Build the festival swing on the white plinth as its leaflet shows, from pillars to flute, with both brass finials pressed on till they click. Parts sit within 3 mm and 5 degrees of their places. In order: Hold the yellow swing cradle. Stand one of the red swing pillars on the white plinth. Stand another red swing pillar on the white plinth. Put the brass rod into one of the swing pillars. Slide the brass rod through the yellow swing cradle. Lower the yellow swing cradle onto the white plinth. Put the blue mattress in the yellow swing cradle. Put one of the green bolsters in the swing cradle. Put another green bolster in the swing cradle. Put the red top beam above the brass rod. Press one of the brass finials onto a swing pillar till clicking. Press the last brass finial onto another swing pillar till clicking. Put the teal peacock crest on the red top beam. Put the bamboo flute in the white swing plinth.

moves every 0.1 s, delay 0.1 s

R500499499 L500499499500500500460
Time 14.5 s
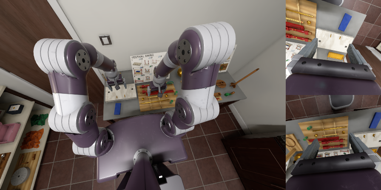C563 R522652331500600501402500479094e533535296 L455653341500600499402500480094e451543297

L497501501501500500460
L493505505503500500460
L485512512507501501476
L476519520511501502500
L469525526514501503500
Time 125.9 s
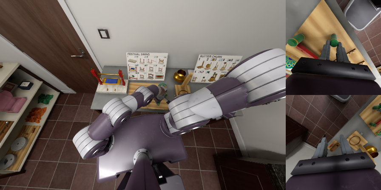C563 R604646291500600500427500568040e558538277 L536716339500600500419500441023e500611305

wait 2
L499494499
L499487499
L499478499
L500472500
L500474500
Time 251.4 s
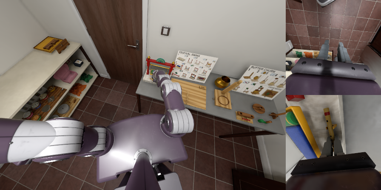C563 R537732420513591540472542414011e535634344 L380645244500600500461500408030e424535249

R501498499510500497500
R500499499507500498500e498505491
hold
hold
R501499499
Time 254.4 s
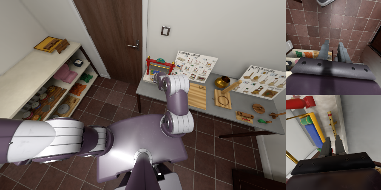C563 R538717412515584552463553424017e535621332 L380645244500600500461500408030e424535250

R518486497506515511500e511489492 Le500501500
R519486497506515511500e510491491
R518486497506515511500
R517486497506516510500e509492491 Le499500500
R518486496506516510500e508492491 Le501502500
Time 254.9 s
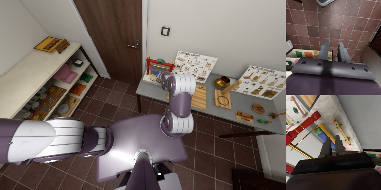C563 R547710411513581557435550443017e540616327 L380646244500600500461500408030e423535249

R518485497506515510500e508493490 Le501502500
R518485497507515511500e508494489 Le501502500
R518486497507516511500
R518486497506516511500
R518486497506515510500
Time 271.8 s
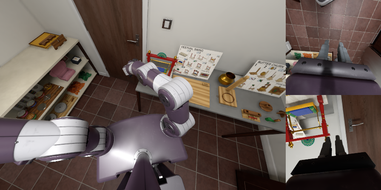C563 R489654414527546584405500531017e506586320 L380646244500600500461500408030e425537250

hold
hold
hold
hold
hold
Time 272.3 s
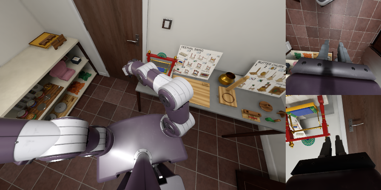C563 R489654413528546584405500531017e506586320 L380646244500600500461500408030e425537250

hold
hold
hold
hold
hold
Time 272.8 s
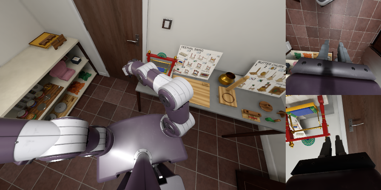C563 R489654413528546584405500531017e506586320 L380646244500600500461500408030e425537250

done
